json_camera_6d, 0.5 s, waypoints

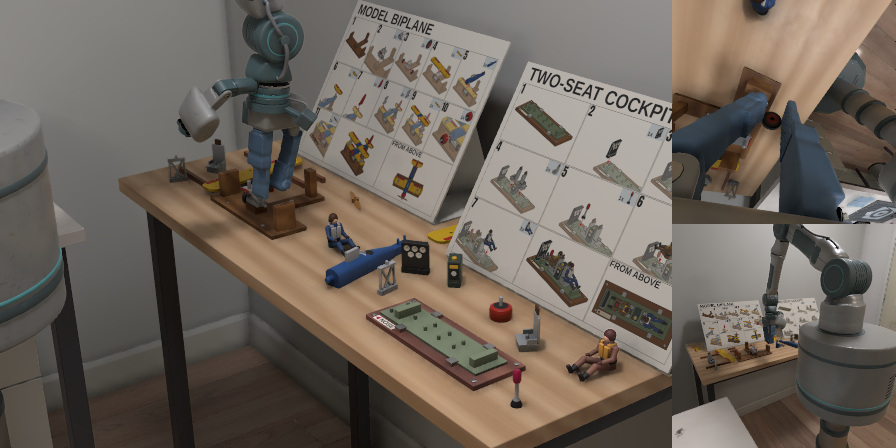R -115 -56 1774, -8 93 37, -74 19 -65, 23. Base. Camera 726, -4 -92 -39
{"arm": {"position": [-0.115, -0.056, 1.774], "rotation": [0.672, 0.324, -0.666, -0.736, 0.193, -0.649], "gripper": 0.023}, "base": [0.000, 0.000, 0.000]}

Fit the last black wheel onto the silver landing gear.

{"arm": {"position": [-0.111, -0.032, 1.835], "rotation": [0.532, 0.641, -0.553, -0.776, 0.109, -0.621], "gripper": 0.018}, "base": [0.000, 0.000, 0.000]}
